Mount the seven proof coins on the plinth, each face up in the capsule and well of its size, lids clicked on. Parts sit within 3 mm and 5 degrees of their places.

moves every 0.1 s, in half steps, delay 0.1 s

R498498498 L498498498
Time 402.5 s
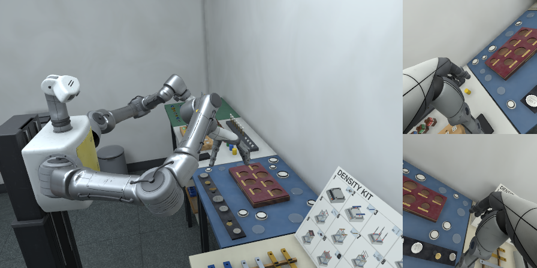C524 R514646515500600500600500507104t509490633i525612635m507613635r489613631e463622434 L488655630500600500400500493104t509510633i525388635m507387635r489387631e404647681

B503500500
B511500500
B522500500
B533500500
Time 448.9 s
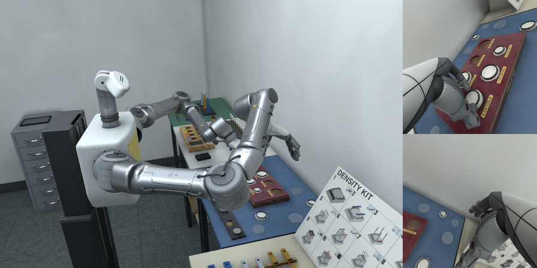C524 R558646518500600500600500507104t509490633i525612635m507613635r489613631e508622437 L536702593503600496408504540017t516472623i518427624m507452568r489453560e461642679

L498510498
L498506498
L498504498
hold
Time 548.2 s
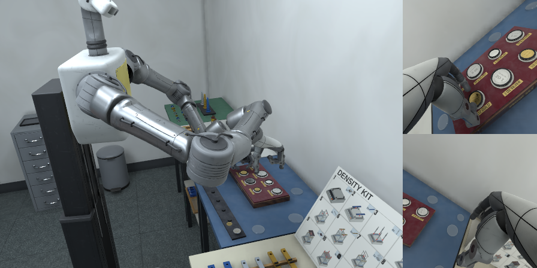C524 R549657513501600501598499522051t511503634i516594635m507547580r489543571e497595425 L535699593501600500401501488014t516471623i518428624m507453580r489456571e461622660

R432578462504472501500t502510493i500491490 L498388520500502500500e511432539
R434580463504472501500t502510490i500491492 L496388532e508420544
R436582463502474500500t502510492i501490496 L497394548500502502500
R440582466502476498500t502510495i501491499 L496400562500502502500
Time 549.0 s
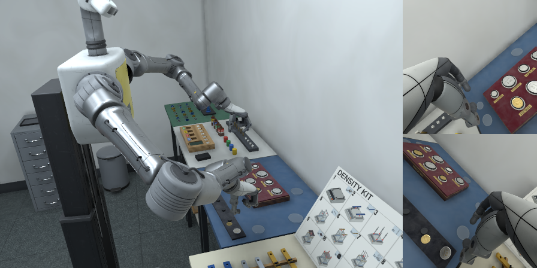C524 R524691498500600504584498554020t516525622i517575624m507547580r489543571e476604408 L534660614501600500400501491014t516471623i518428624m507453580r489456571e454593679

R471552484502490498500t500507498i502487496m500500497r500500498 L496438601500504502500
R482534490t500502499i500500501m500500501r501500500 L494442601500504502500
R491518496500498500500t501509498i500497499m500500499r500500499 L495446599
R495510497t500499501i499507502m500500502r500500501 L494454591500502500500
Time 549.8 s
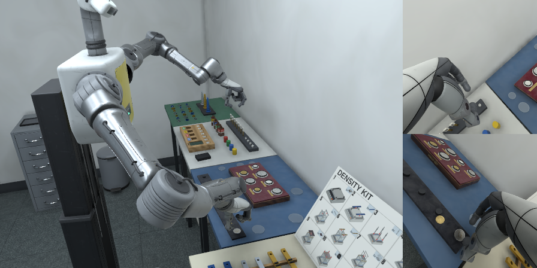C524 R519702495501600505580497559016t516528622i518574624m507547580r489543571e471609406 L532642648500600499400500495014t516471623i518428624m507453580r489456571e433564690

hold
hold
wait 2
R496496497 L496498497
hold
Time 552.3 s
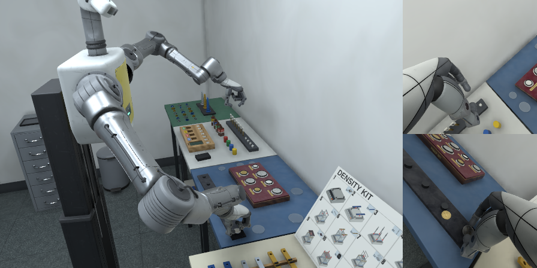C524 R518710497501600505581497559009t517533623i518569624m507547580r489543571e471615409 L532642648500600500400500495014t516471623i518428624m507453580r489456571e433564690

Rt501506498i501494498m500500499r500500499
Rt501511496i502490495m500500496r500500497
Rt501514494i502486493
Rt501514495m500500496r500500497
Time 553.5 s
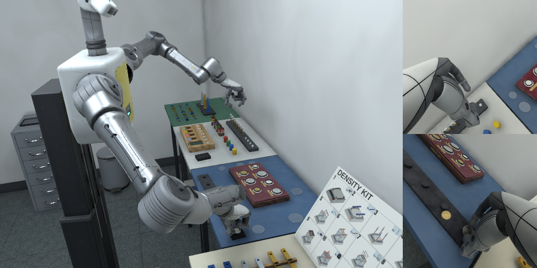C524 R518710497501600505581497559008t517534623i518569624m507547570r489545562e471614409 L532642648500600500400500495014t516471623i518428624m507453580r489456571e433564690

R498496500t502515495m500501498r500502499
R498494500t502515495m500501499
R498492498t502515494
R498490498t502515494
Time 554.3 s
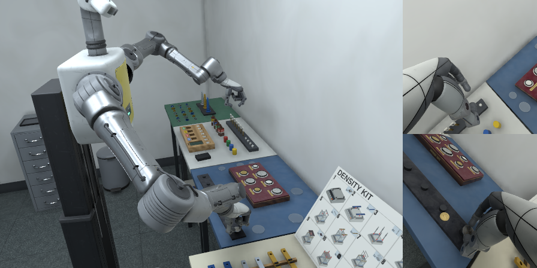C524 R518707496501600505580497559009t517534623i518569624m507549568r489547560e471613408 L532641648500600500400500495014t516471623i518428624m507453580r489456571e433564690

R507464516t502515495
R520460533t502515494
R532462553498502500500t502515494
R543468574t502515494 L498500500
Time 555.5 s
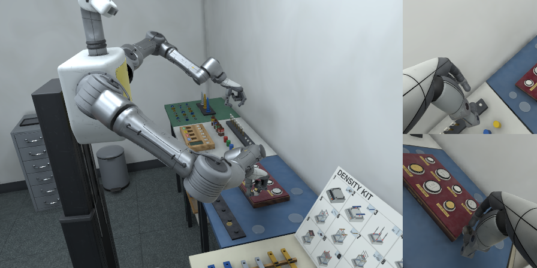C524 R543696536500600502583499555009t517534623i518569624m507549568r489547560e496617442 L532642648500600500400500495014t516471623i518428624m507453580r489456571e432564690

R555508592t502515495
R554508588500504498500t502515495
R547510581498504498500t502515494
R538508565t502515494
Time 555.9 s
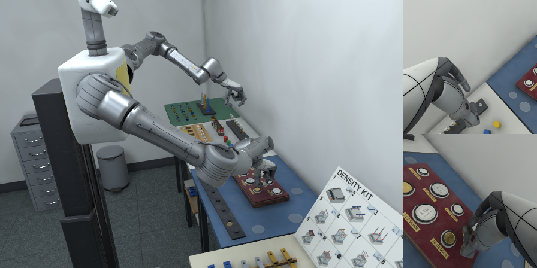C524 R554698556500600501585500553009t517534623i518569624m507549568r489547560e502619464 L532642648500600500400500495014t516471623i518428624m507453580r489456571e432564690

R526506544t502515494
R516502522t502515495
R508500510t502515495 L497496495
R504500503500502498500t502515495
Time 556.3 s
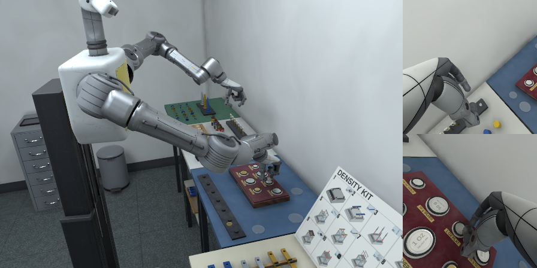C524 R561699566500600500586500552009t517534623i518569624m507549568r489547560e504618478 L532642648500600500400500495014t516471623i518428624m507453580r489456571e432564690

Rt502515494
R498498498t502515494
Rt502515494
Rt502515495
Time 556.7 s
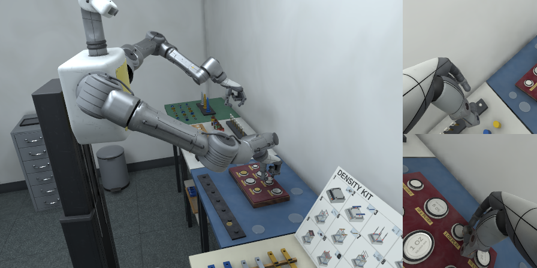C524 R561699567501600500586499551009t517534623i518569624m507549568r489547560e504618480 L532642648500600500400500495014t516471623i518428624m507453580r489456571e432564690

R496498497t502515495
Rt502515495
Rt502515494
R498498500t502515494
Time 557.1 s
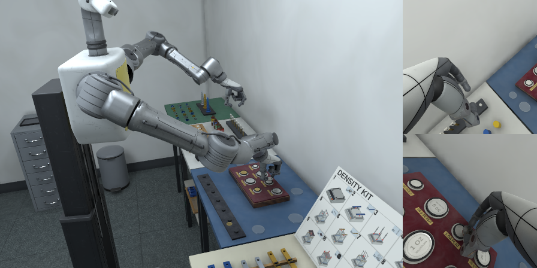C524 R561699567501600500586499551009t517534623i518569624m507549568r489547560e504618479 L532642648500600500400500495014t516471623i518428624m507453580r489456571e432564690

R498504508t502515494
R497510516t502515495
R497514514t502515495
R497514505t502515495
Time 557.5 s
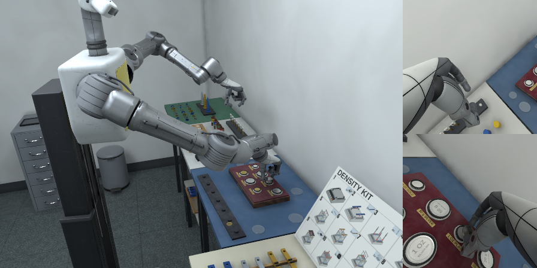C524 R561701569501600500586499551009t517534623i518569624m507549568r489547560e503619482 L532642648500600500400500495014t516471623i518428624m507453580r489456571e432564690

R498512500t502515494e499496516
R496508497t502515494e503492515
R498502500t502515494e500494510
R498502498t502515495e498500508
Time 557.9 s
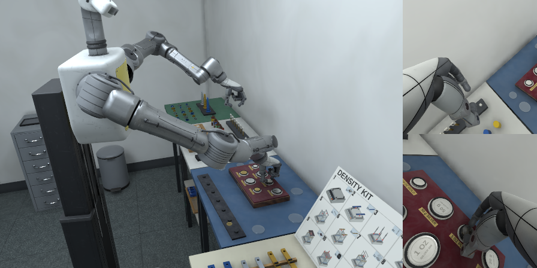C524 R561704570501600500586499551009t517534623i518569624m507549568r489547560e503618484 L532642648500600500400500495014t516471623i518428624m507453580r489456571e432564690

Rt502515495e500500508
Rt502515495
Rt502515494
Rt502515494
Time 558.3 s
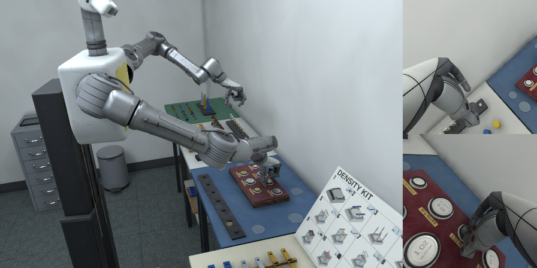C524 R561704570501600500586499551009t517534623i518569624m507549568r489547560e503618485 L532642648500600500400500495014t516471623i518428624m507453580r489456571e432564690

Rt501512496i502489495
Rt500504499i500496499
Rt500499500i500501500
hold
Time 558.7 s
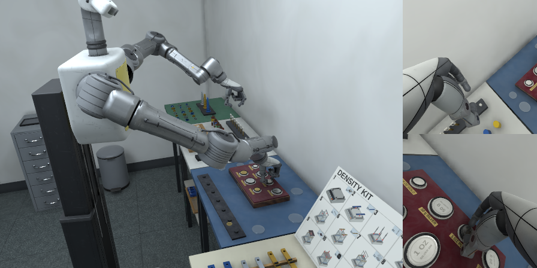C524 R561704570501600500586499551009t517533623i518569624m507549568r489547560e503618485 L532642648500600500400500495014t516471623i518428624m507453580r489456571e432564690

Rt500499500i500502500
Rt500498500
Rt500497500i500503500
Ri499503500
Ri500501500
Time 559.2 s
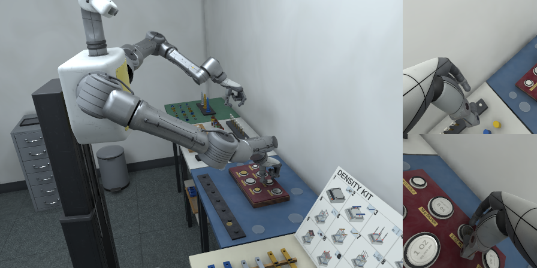C524 R561704570501600500586499551013t516531623i518572624m507549568r489547560e503618485 L532642648500600500400500495014t516471623i518428624m507453580r489456571e432564690

R495498497i500499500
R493496496
R493496495t500499500m500499502r500499502
R493496495m500499504r500499503
R493498495t500501500i500499500m500499506r500499505
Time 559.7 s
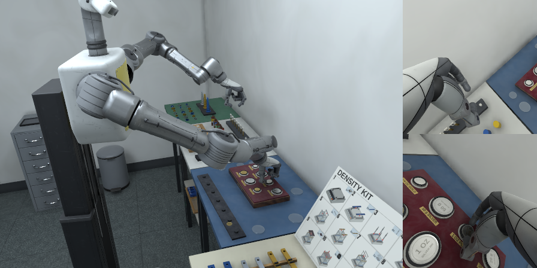C524 R561704570501600500586499551014t516530623i518571624m507548568r489547561e503618484 L532642648500600500400500495014t516471623i518428624m507453580r489456571e432564690

R493498495m500500507r500499506
Rm500500506r500499505
Rm500500505r500498505
hold
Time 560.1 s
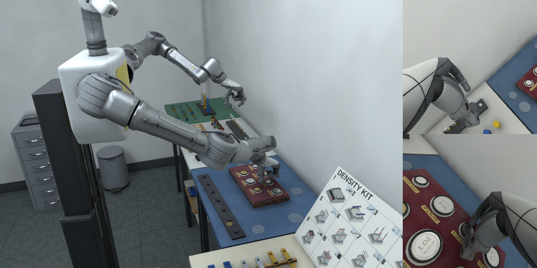C524 R560704569501600500586499551012t516531623i518571624m507547576r489545568e503618483 L532642648500600500400500495014t516471623i518428624m507453580r489456571e432564690

Rm500500502
Rm500500502r500500501
R498494500
R498488500
R498480500
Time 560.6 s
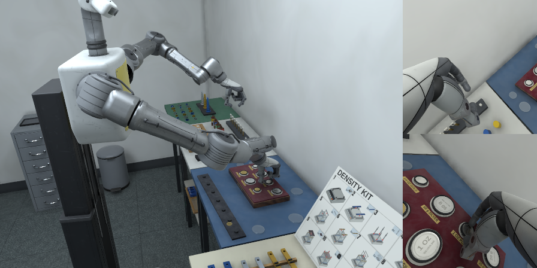C524 R560704569501600500586499551012t516531623i518571624m507547580r489543571e503618483 L532642648500600500400500495014t516471623i518428624m507453580r489456571e432564690

R498472498
R496466497
R495466497
R496478497
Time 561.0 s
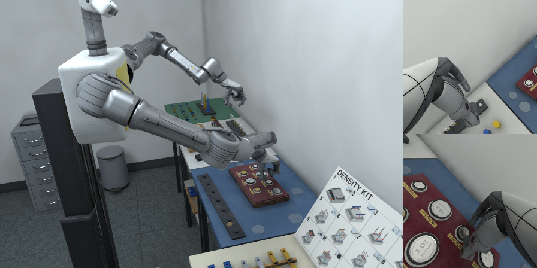C524 R560699569501600500586499551012t516531623i518571624m507547580r489543571e505616481 L532642648500600500400500495014t516471623i518428624m507453580r489456571e432564690

hold
hold
R496498497
hold
R496496497
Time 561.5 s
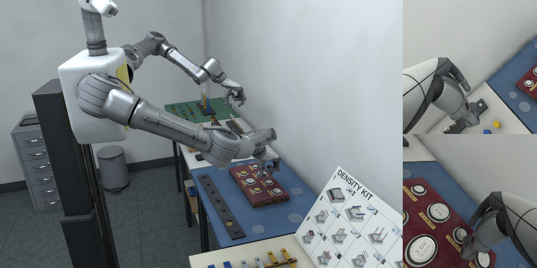C524 R560697569501600500586499551012t516531623i518571624m507547580r489543571e506615480 L532642648500600500400500495014t516471623i518428624m507453580r489456571e432564690

hold
Re500506502 L496496497e507500497
Re502512498 Le504502499
Re505514497 Le502510498
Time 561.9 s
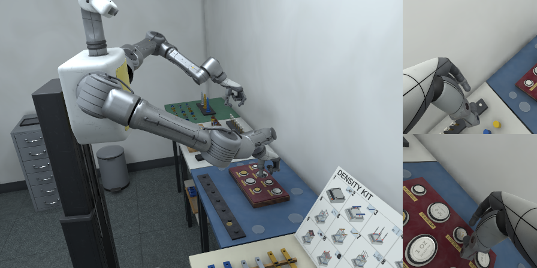C524 R560696569501600500586499551012t516531623i518571624m507547580r489543571e506615480 L532642648500600500400500495014t516471623i518428624m507453580r489456571e432564690

Re507514497 L498496498e500514498
R498494498e507516495 Le500518498
Re507518493 Le500520498
Re509520494 Le498522498
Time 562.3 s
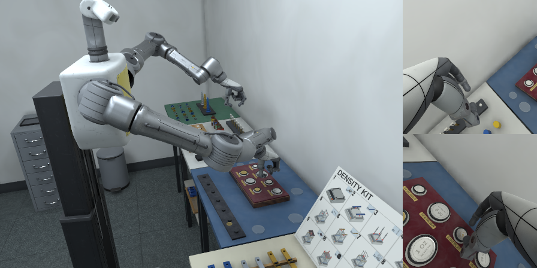C524 R560696569501600500586499551012t516531623i518571624m507547580r489543571e507618478 L532641648500600500400500495014t516471623i518428624m507453580r489456571e432566690

Re509522494 Le498524498
Re509522494 Le498526498
Re509522496 Le498526498
Re509522496 Le498528498
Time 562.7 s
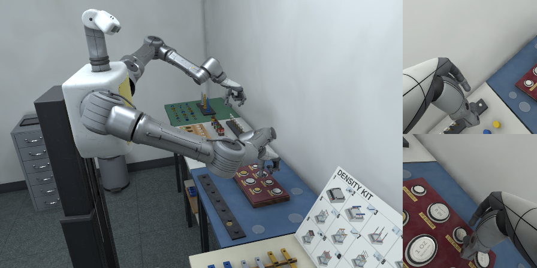C524 R560696569501600500586499551012t516531623i518571624m507547580r489543571e509622476 L532641648500600500400500495014t516471623i518428624m507453580r489456571e430570689

Re509522496 Le498530498
R498498498e509522496 Le500530498
Re509520498 Le500528498
Re506518499 Le502526498
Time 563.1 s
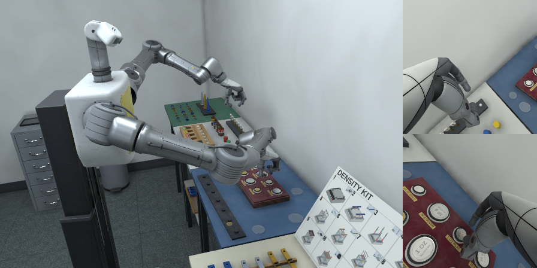C524 R560696569501600500586499551012t516531623i518571624m507547580r489543571e511627474 L532641648500600500400500495014t516471623i518428624m507453580r489456571e428575689

Re506516499 Le502524498
R498500498e504514501 L498500498e504522499
R498500498e504512501 Le504518499
hold
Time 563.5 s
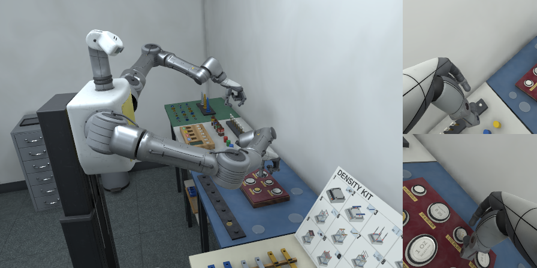C524 R560696569501600500586499551012t516531623i518571624m507547580r489543571e512630473 L532642648500600500400500495014t516471623i518428624m507453580r489456571e428579689

hold
hold
hold
hold
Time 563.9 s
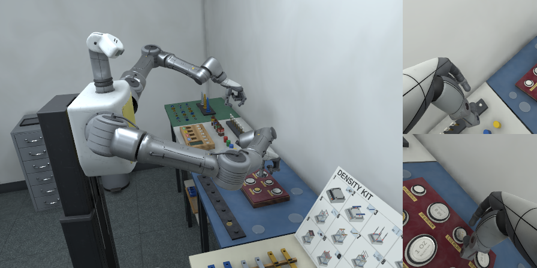C524 R560696569501600500586499551012t516531623i518571624m507547580r489543571e512631473 L532642648500600500400500495014t516471623i518428624m507453580r489456571e427580688

R487498485502502500500
R472496466502504500500
R453492440502508498500
R438490421500512500500
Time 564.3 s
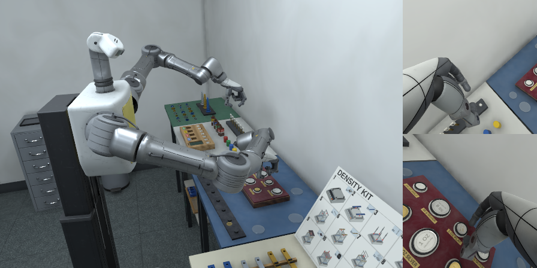C524 R557696565501600501587499549012t516531623i518571624m507547580r489543571e512631469 L532642648500600500400500495014t516471623i518428624m507453580r489456571e427580688

R428492408502514500500
R426494408502514500500e475510411
R424500408500514502500e468514412
R426506408500512502500
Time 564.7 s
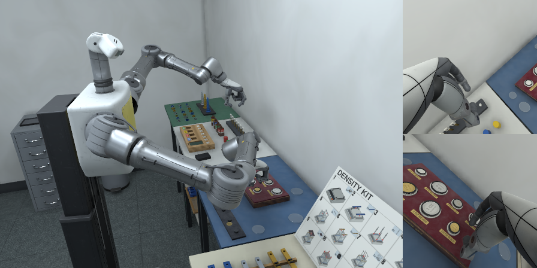C524 R543695547502600503591497540012t516531623i518571624m507547580r489543571e508631451 L532642648500600500400500495014t516471623i518428624m507453580r489456571e427580688

R426508408500512502500
R427514406500514502500
R426516408500514502500 L496498497
R428520408502514500500
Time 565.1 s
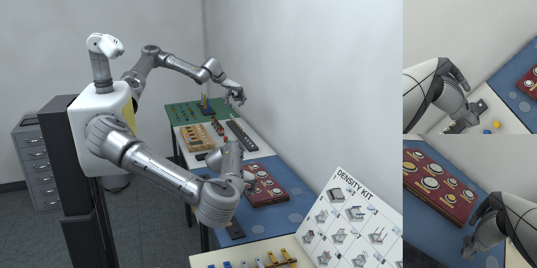C524 R528697529502600503595497532012t516531623i518571624m507547580r489543571e500633434 L532642648500600500400500495014t516471623i518428624m507453580r489456571e427580688

R431520415502512500500
R438520422500510502500
R454516442500508502500
R469510461500506500500
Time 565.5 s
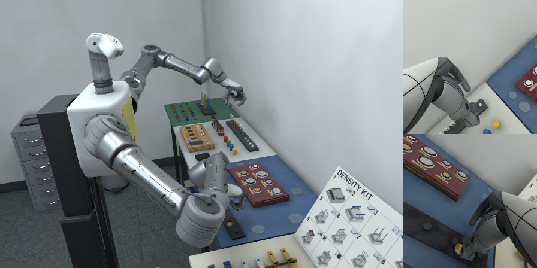C524 R515701512502600504597497524012t516531623i518571624m507547580r489543571e489634418 L532642648500600500400500495014t516471623i518428624m507453580r489456571e427580688

R482506480500504500500
R490504488
hold
R496498497
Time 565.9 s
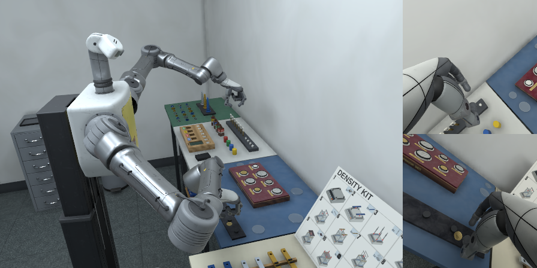C524 R512702508502600505598497522012t516531623i518571624m507547580r489543571e485634414 L532642648500600500400500495014t516471623i518428624m507453580r489456571e427580688

hold
hold
hold
R499518504
R500534508
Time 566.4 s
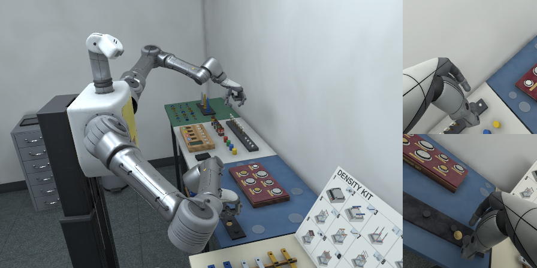C524 R512702508502600504598497522012t516531623i518571624m507547580r489543571e485634414 L532642648500600500400500495014t516471623i518428624m507453580r489456571e427580688

R501540506
R501534504
R500526502500500500500
R498518500
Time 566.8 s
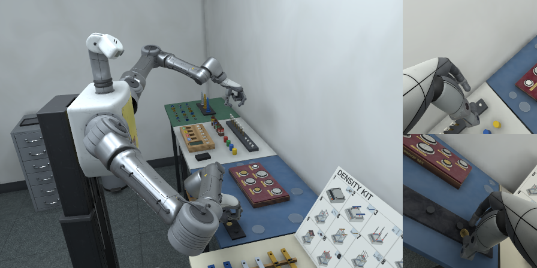C524 R512709510502600504598497522012t516531623i518571624m507547580r489543571e484639416 L532642648500600500400500495014t516471623i518428624m507453580r489456571e427580688

R498510498
R498506498
hold
hold
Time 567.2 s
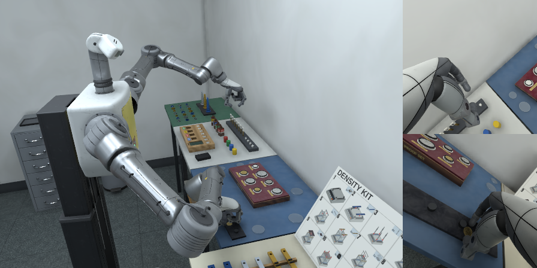C524 R512712510502600504598497522012t516531623i518571624m507547580r489543571e484640416 L532642648500600500400500495014t516471623i518428624m507453580r489456571e427580688

Rt500502500i500498500
Rt501506500i501495500
R498502500
Rt501506500i501495500
Rt501505500i500495500
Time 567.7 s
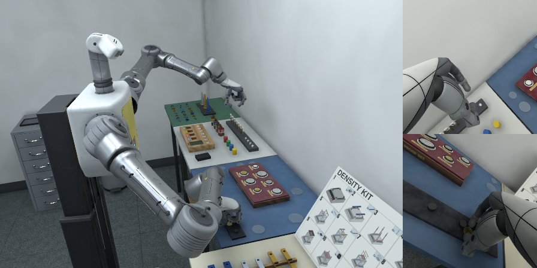C524 R512712510502600504598497522005t517536622i519566624m507547580r489543571e484640416 L532642648500600500400500495014t516471623i518428624m507453580r489456571e427580688

Rt500501500i500499500
R498502498t500504498i500496498m500500499r500500499
Rt501508497i501492496m500500496r500500497
Rt501511496i502490495
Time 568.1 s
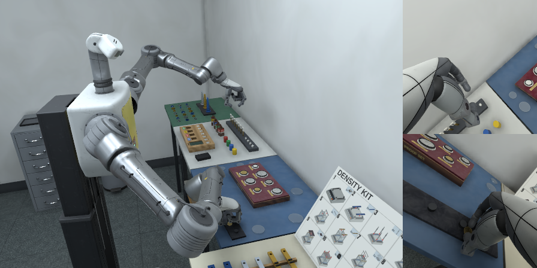C524 R512712510502600504598497522004t517536623i518566624m507547580r489543571e484640416 L532642648500600500400500495014t516471623i518428624m507453580r489456571e427580688

Rt501511496m500500496r500500497
Rt501511496m500500497r500500497
Rt501511496m500500497r500500497
Rt501511497m500500497r500500497
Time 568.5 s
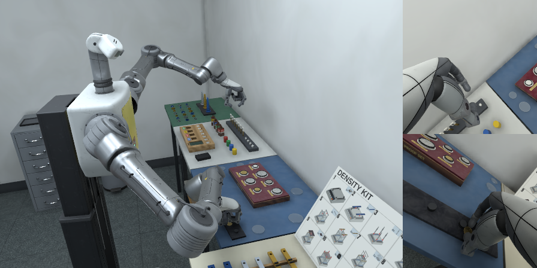C524 R512712510502600504598497522004t517536622i519566624m507547575r489544566e484640416 L532642648500600500400500495014t516471623i518428624m507453580r489456571e427580688

Rt501511497m500500497r500501497
R498500498t501511497m500500497r500501497
R498498498t501511496m500500497r500501497
hold
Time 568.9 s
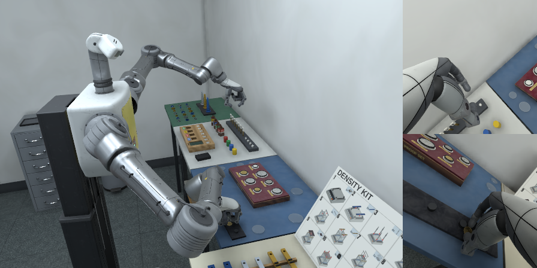C524 R512712510502600504598497522004t517537623i519566624m507547571r489544563e484640416 L532642648500600500400500495014t516471623i518428624m507453580r489456571e427580688

R498496498t501509496i501491496m500501498r500501498
R498494498t500506498i500494498m500501498r500502499
R498492498t500505498i500495498m500501500r500501500
R496490497r500500501
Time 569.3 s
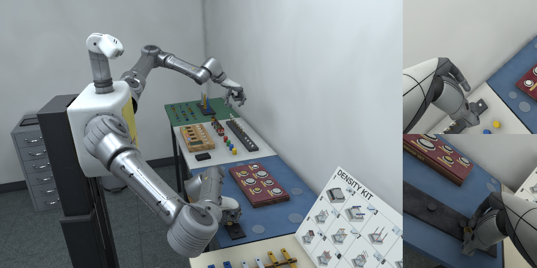C524 R512711510502600504598497522004t517537623i518566624m507548568r489546560e484640416 L532642648500600500400500495014t516471623i518428624m507453580r489456571e427580688

R497486495t500505498m500500502
R497480495r500500501
R498474500
R501466506
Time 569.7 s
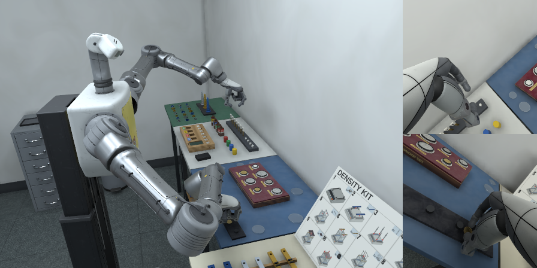C524 R512708509502600504598497522004t517537622i518566624m507548570r489546562e484638415 L532642648500600500400500495014t516471623i518428624m507453580r489456571e427580688

R507460518
R515456540
R524456562498498500500
R533466582498496500500
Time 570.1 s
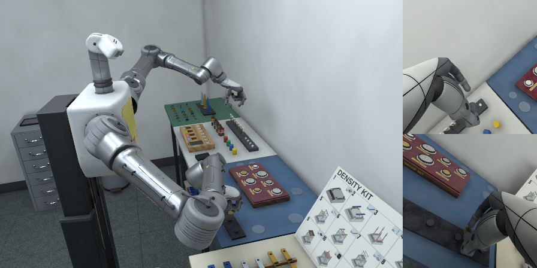C524 R514700515502600504598497522004t517537622i518566624m507548570r489546562e488636419 L532642648500600500400500495014t516471623i518428624m507453580r489456571e427580688

R539476593
R539484600500496500500
R539488600500496500500e544516598
R539492600t500506498i501494497e538514599
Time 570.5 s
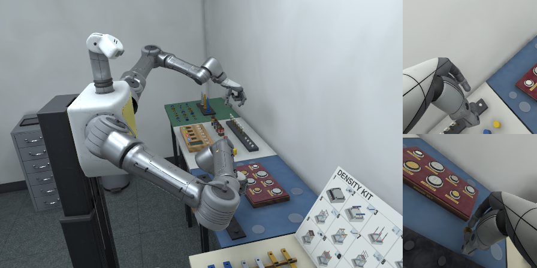C524 R523696534502600503597498525004t517537622i518566624m507548570r489546562e500637436 L532642648500600500400500495014t516471623i518428624m507453580r489456571e427580688

R539496600500498500500t500507498i501493497m500500499e532512598
R539498600500496498500t500508497i501492496r500500499e527506599
R539500600500496498500t500509497i502491496m500500498e523502600
R540502598500496498500t500510496i502490495e517502599
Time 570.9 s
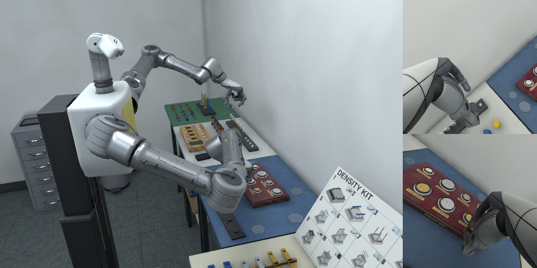C524 R531696555501600502596499527004t517537623i518566624m507548569r489546561e507639457 L532642648500600500400500495014t516471623i518428624m507453580r489456571e427580688

R540502598t500510496i502489495r500501499e511500600
R542504598500496498500t501510496e506500603
R541504600t501510496e502496604
R539508600500496498500t500510496e501482608
